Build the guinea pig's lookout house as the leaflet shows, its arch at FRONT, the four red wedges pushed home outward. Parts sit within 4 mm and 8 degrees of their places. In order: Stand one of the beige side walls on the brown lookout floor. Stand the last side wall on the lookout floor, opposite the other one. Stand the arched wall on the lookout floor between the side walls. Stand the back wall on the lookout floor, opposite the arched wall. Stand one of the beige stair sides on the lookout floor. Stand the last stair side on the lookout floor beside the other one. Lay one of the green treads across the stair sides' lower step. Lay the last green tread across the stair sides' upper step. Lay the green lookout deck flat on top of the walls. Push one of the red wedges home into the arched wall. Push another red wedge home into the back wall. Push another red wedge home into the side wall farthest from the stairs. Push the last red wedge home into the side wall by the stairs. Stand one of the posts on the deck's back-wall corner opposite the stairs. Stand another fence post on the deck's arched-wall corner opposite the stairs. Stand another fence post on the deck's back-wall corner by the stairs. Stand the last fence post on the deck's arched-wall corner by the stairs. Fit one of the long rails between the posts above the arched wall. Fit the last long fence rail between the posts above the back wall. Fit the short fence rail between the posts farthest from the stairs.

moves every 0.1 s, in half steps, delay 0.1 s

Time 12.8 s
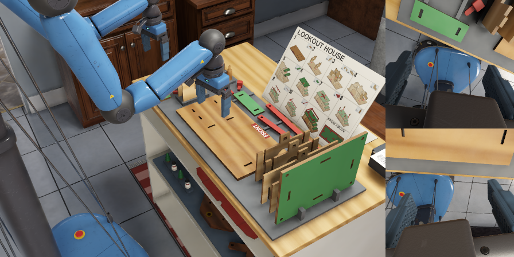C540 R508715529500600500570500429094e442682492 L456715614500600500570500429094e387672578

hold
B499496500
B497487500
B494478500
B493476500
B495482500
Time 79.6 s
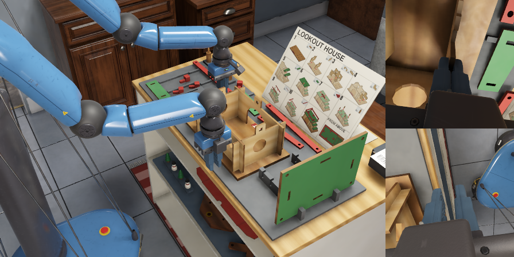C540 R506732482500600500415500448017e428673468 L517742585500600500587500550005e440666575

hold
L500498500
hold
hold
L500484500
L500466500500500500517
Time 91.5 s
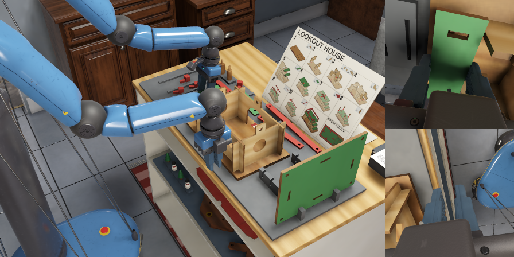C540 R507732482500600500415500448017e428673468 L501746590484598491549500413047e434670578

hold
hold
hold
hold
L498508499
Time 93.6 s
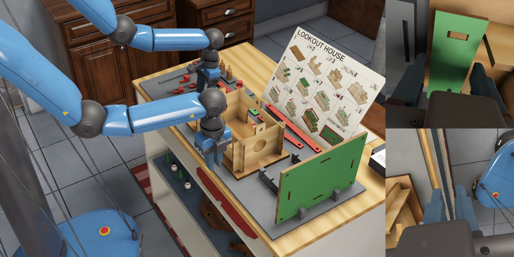C540 R507732482500600500415500448017e428673468 L500748590484598491550500413058e435669578

L498438499
L498416499
L500406500
L500410500
L497432501
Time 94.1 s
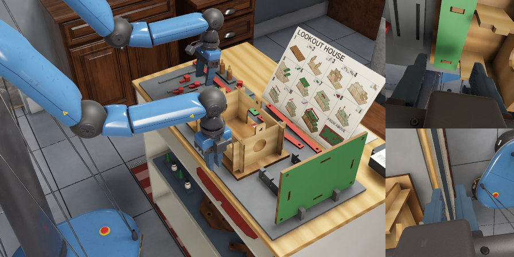C540 R506732482500600500415500448017e428673468 L500730590484598491550500413058e432671578

L500456500
L500478500
hold
hold
hold
B503500500
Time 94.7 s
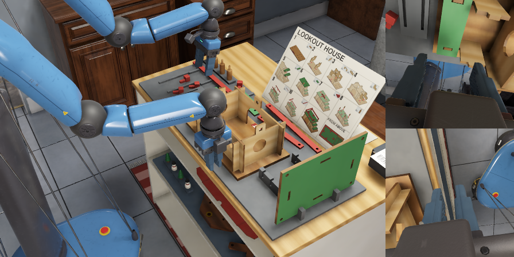C540 R507732482500600500415500448017e428673468 L500719590484598491550500413058e432671578

B508500500
B513499500
B518499500
B523499500
B526499500
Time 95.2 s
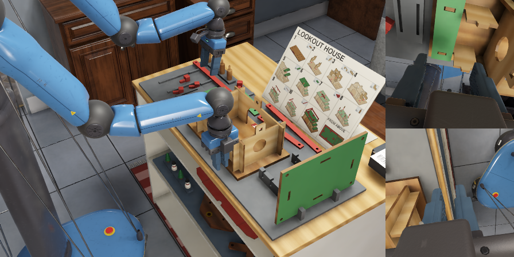C540 R511732482501600500415500448017e433673467 L505719590484598491550500413058e438671578

B528498500
B530498500
B531499500
B530499501
B528499501
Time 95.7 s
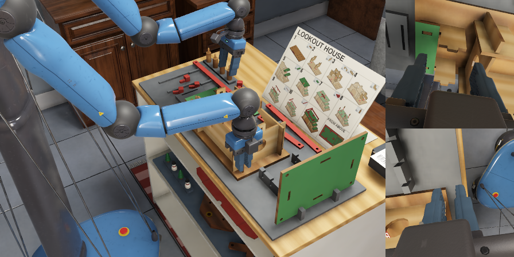C540 R530732480500600500415500448017e449673466 L523719588484598491550500413058e454671576

B525499500
B522499500
B518499500
B513499500
B507499500
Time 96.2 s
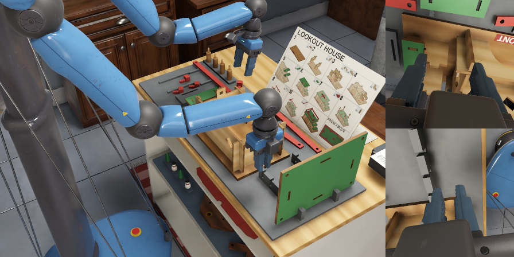C540 R542732480500600500415500448017e463673465 L535719588483598491550500414058e467671576

hold
hold
hold
hold
hold
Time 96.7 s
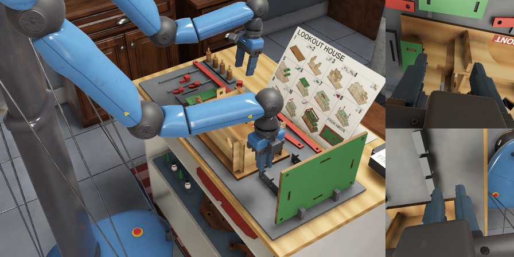C540 R543732480500600500415500448017e464673465 L536719588484598491550500414058e469671575

hold
L504502501499508497503
L503502502499518497505
L505504503499528494500
L509506504498534492508
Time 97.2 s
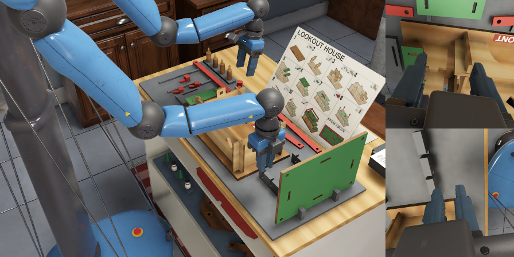C540 R543732480500600500415500448017e464673465 L538720588485598492542499409058e469671575

L509506504500534493500
L511506502500536493500
L511508502497536493500
L509508504497536493500
L509508504500536493500
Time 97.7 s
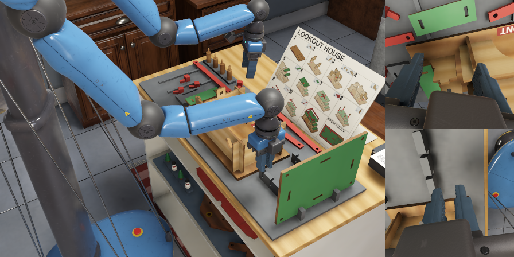C540 R543732480500600500415500448017e464673465 L540722589489599495512496401066e469671575

L509510504500534493500
L508512506498534492500
L508514506498536492500
L507516505498536492500
L505518503498534492500
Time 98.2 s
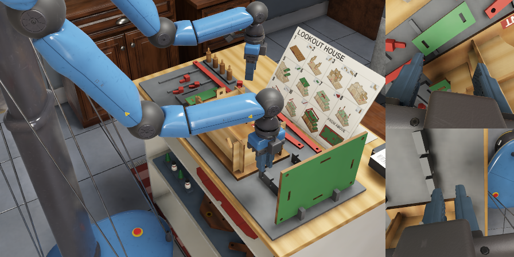C540 R543732480500600500415500448017e464673465 L543725590495600497473495404066e468671575

L505520503499534494500
L505522503499536494500
L505524503498536492500
L502528504498536492500
L499532504500536493500
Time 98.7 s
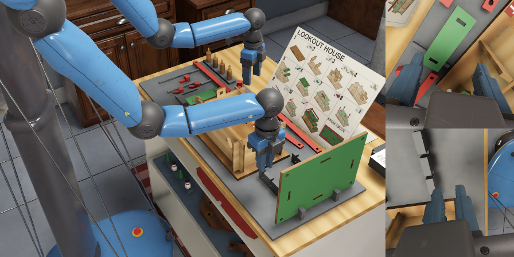C540 R543732480500600500415500448017e464673465 L544732591501600496442497419066e466672575

L497540505499534494500
L494546505497534493500
L494548505497534493500
L492544504499528494500
L495534504499520497500
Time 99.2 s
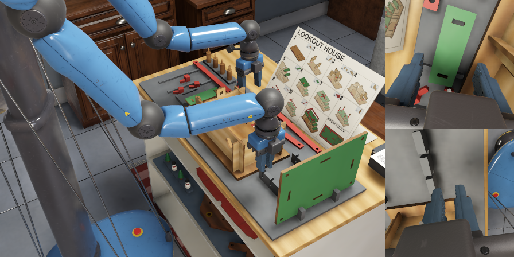C540 R543732480500600500415500448017e464673465 L543744593505600493418500443066e464673576

L496518502
L500504500501502498500
hold
hold
hold
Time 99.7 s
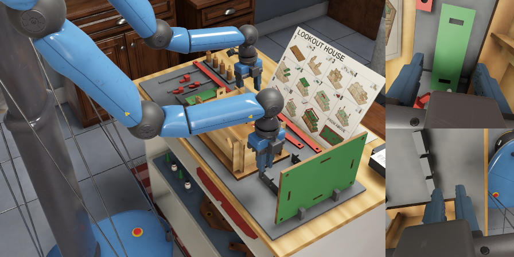C540 R543732480500600500415500448017e464673465 L543748593506600493415501448066e464673576

hold
R500504500 L500504500
R500514500e500514500 L500514500e500514500
R500522500e500528500 L500522500e500528500
R500522500e500526500 L500520500e500526500
R500510500e500512500 L500510500e500512500
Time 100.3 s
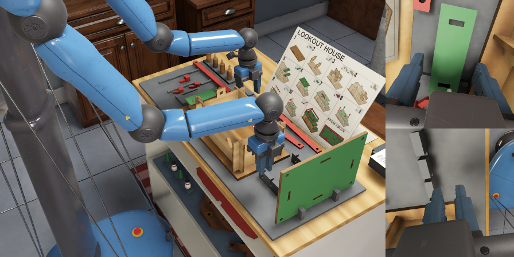C540 R543736480500600500415500448017e464676465 L543752593505600493415501448066e464677576

hold
hold
hold
hold
L500508500
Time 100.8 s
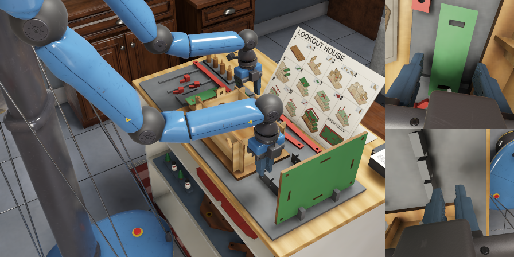C540 R543736480500600500415500448017e464677465 L543752593505600493415501448066e464678576

L498518499
L500526500
L500530500
L500526500
L498518499
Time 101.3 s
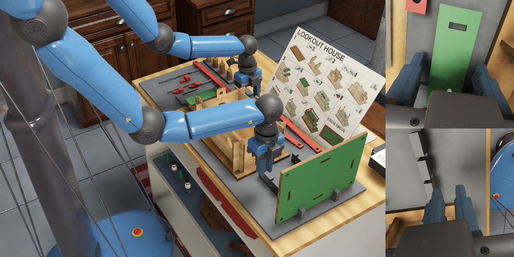C540 R543736480500600500415500448017e464677465 L543759593505600493415501448066e465677577

L500508500
L500502500
hold
L498498499499500502460
L500498500499500502460
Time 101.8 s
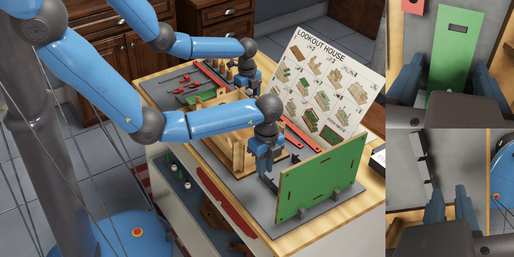C540 R543736480500600500415500448017e464677465 L543760593505600493415501448066e466677577

L500500500500500500460
hold
L498500499500500500460
L500498500500500500460
L500498500500500500490
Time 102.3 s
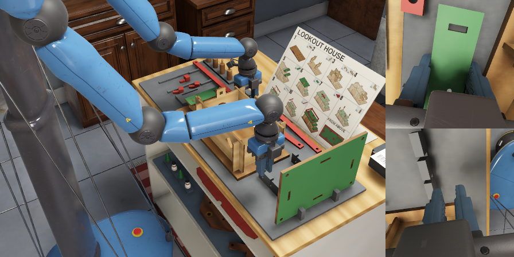C540 R543736480500600500415500448017e464677465 L543760593505600492415500448047e467676577

L500500500500500500490
L500500500500500500490
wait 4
L500484500
L496468502498498499500
L479454510498488499500
L460446519500478500500
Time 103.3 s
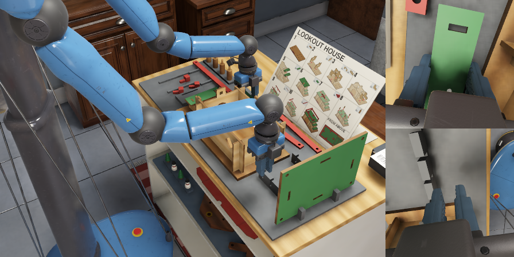C540 R543737480500600500415500448017e464677465 L542757593505600492415500447047e465677577

L447444524501470498500
L440444527499466497500
L439446529498464499500
L442450528498464499500
L448456523500466500500
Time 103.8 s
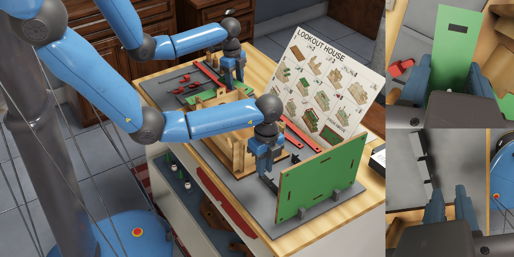C540 R543736480500600500415500448017e464677465 L528741600510599494433502426047e448685575

L455460513500466500500
L462466503498464499500
L467474495498464499500
L473480486500464500500
L478484480500466500500
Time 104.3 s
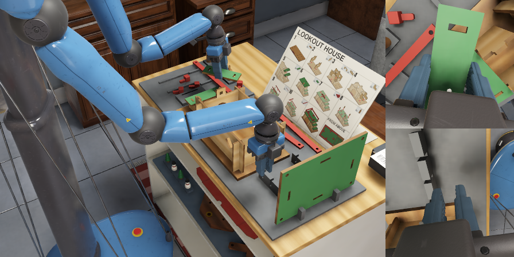C540 R543736480500600500415500448017e464677465 L517732602512599496459502409047e438687572

L481486475498466499500
L485488473499464497500
L486492471499464497500
L488494468499466497500
L491494464498466499500
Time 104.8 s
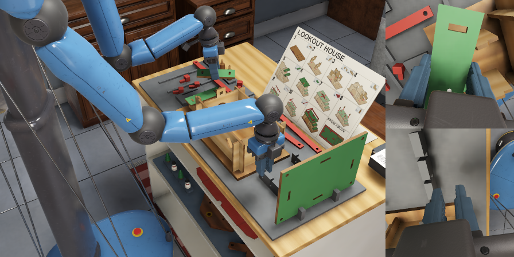C540 R543736480500600500415500448017e464677465 L511728595514599501496502400047e430689568

L491494464498464499500
L489496463499464497500
L492496463499466497500
L491498464498466499500
L491500464498466499500
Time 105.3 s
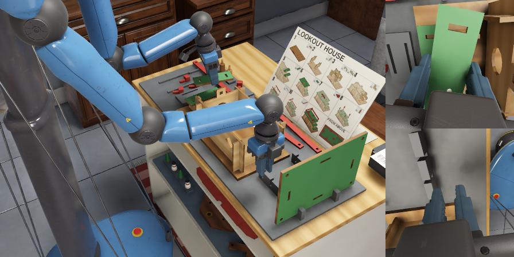C540 R543736480500600500415500448017e464677465 L509726586515599506526502404047e424689565

L492518473498472499500
L495536479498482499500
L497538491498490499500
L499530497
L498516499
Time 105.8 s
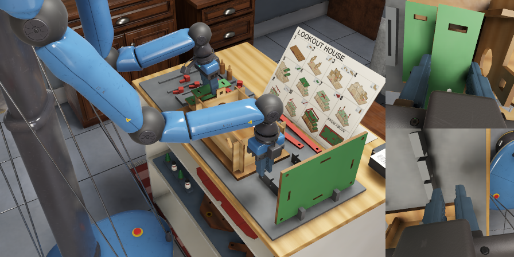C540 R543736480500600500415500448017e464677465 L507732578514599508550500413047e421689565

hold
hold
hold
L500508500
L502516501502502501500
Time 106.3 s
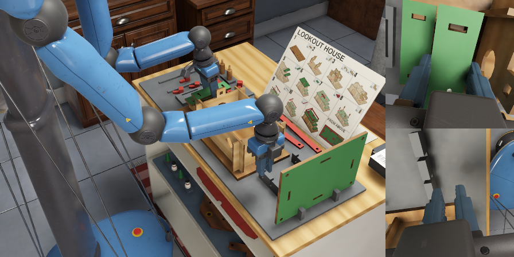C540 R543736480500600500415500448017e464677465 L507735578515599508550500414047e420689565

L499516502
L500510500501500498500
hold
hold
hold
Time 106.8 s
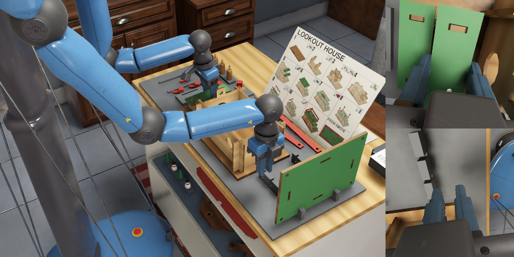C540 R543736480500600500415500448017e464677465 L507738578515599509550501413047e420689565

L500502500500500500511
hold
hold
hold
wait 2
L500498500
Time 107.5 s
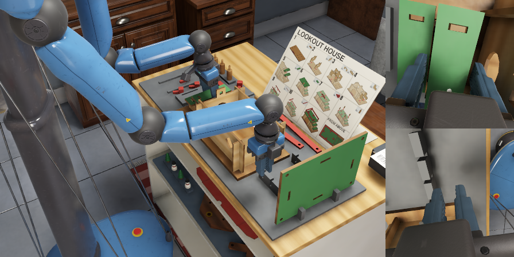C540 R543736480500600500415500448017e464677465 L507738578514599509550501413058e420689565

hold
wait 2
R500494500 L500494500
R500482500e500482500 L500482500e500482500
R500468500e500466500 L500468500e500466500
R500464500e500460500 L499464502e500460500
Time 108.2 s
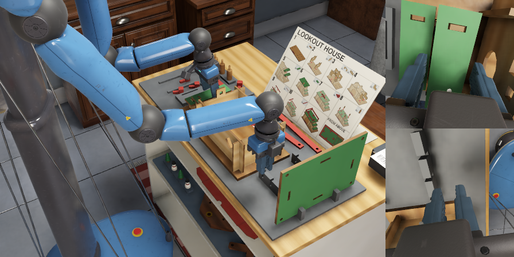C540 R543733480500600500415500448017e464676465 L507735578515599509550500413058e420688565

R497470501e500468500 L497470501e500468500
R498484499e500482500 L498484499e500482500
R500496500
hold
hold
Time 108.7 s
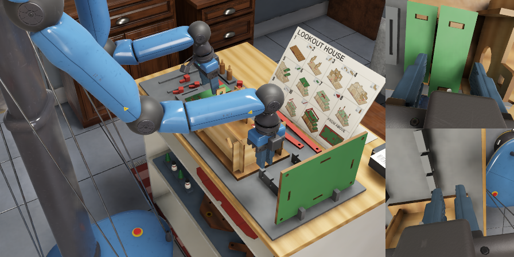C540 R543729480500600500415500448017e464669465 L507730578515599509550501413058e419681565

hold
R504490498498492499505 L496500512499500502500
R509482497499482497510 L492500526498500503500
R515474496501472496500 L485502546495500507500
R521468495499466494515 L481504562496500509500
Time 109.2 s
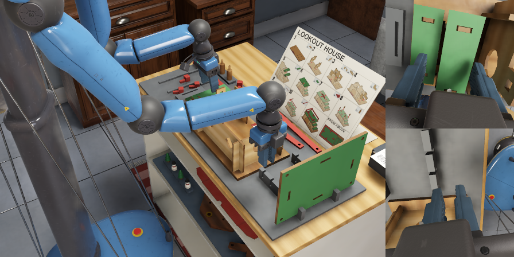C540 R545726479502600500420501440017e465669465 L506730582513599508550500413058e420681564

R523466494498466496500 L478506575495500511500
R522466493498466496500 L474506580495500511500
R522466493499464494500 L476504578494500513500
R522466493499464494500 L477504569494500513500
R523466494499464494500 L484502552
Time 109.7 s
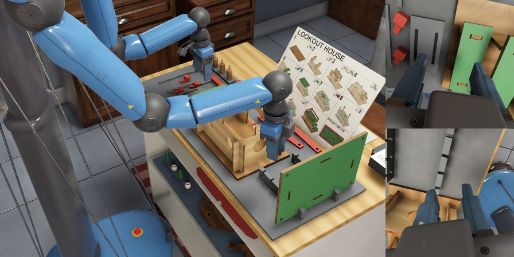C540 R551716477507600500445504416032e468667465 L499732603502600501549500413058e426681567

R522468493498466496500 L490500532499500502500
R523470491498466496500 L495500514
R525470493499466494500 L501500503502500501500
R525474493499464494500 L500498500
R527476492499464494500 L500498500
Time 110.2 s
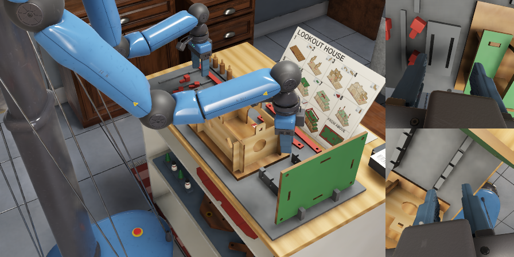C540 R557709476511599502473504404032e473664464 L498732609500600500549500413058e429681569

R530478492499466494500
R531480490499466494500
R535482488499464494500
R536486486499464494500
R538490487499466494500
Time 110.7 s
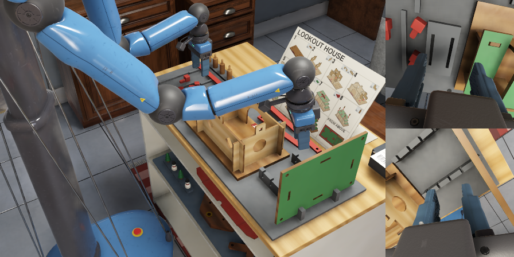C540 R566703473515599505508504400032e479659463 L498732609500600500549500413058e429681569

R541492487497466493500
R542496485497466493500
R543500483499468494500
R537502484499472497500
R528502488499478497500
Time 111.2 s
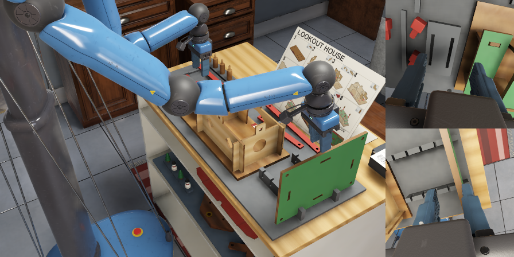C540 R578702469517598510543501410032e487651460 L498732609500600500549500413058e429681569

R515502496499488497500
R504500498
hold
hold
hold
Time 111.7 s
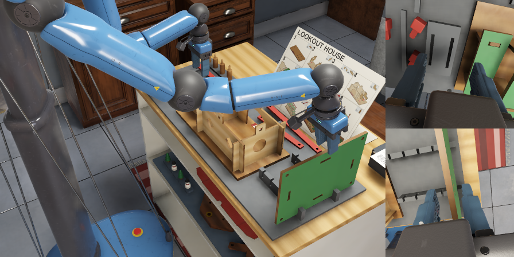C540 R581702467518598511550500414032e491647459 L498732609500600500549500413058e429681569

hold
R500510500
R500520500
R499528502
R499534502
R500530500
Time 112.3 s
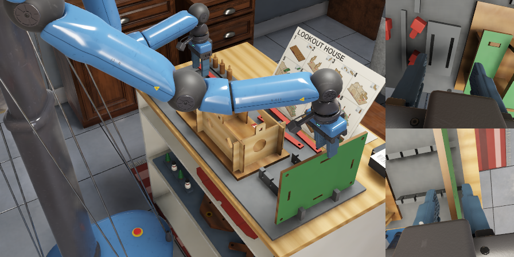C540 R581706468518598511550500413032e491647459 L498732609500600500549500413058e429681569

R498520499
R498508499
R500502500
hold
R500500500498502499468
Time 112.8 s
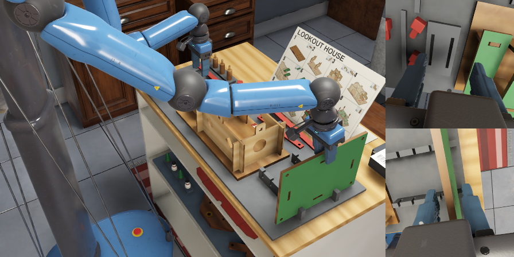C540 R581711468518598511550500413032e491647459 L498732609500600500549500413058e429681569

hold
R500500500500500500500
R500498500
hold
hold
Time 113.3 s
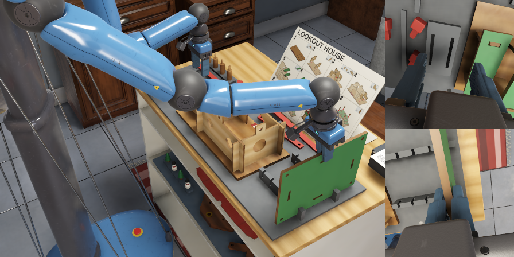C540 R581711468518598510549500413010e491647459 L498732609500600500549500413058e429681569

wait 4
R498498499
hold
hold
R498480499
R498462499
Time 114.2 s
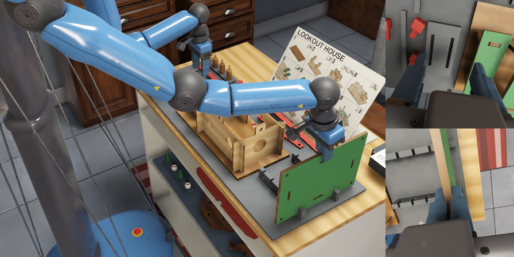C540 R581711467518598510549500413009e491647459 L498732609500600500549500413058e429681569

R500444500
R499430502
R495422504507506500500
R491424506516512501500
R488442506523516501500
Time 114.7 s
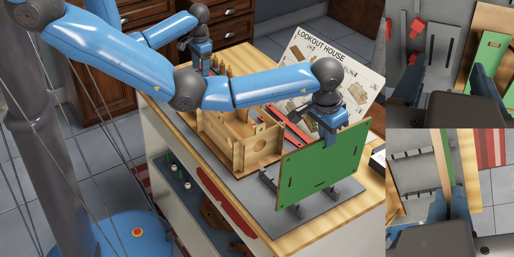C540 R581696468518598512548502412009e491647459 L498732609500600500549500413058e429681569

R486460510528520502500
R483474510529522503500
R486476510529524503500
R485476511528522505500
R483476510528522505500
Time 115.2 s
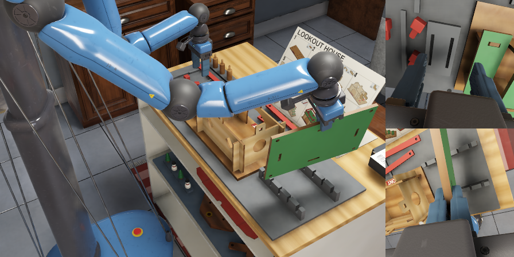C540 R577685470520592533529527408009e488650454 L498732609500600500549500413058e429681569

R484476513531522504500
R481476514531520504500
R481472514530518506500
R479472517530518509500
R476470520532516510500
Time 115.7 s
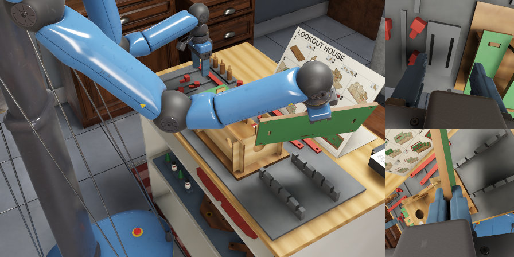C540 R573679474524581554509553416009e483656450 L498732609500600500549500413058e429681569

R474470523533514513500
R473468525534512514500
R470468526534510514500
R469466527533508515500
R468466529533506515500
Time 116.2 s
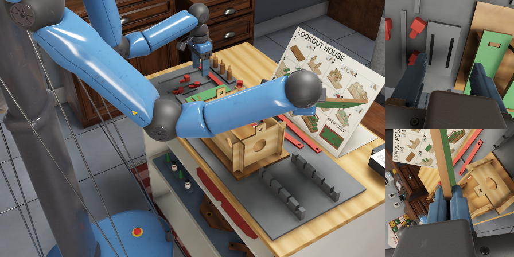C540 R566671481524564573490577437009e477660448 L498732609500600500549500413058e429681569

R468464529533506515500
R468466529533508515500
R471466528533508515500
R469468527535506517500
R469470527534506518500
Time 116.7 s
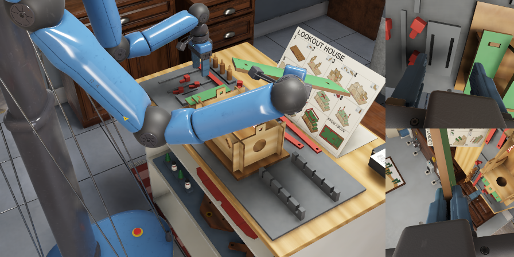C540 R558663488521544587475589461009e471665449 L498732609500600500549500413058e429681569

R472472527532506520500
R475474526532504520500
R474478523531502522500
R474480523530502523500
R477480523530504523500
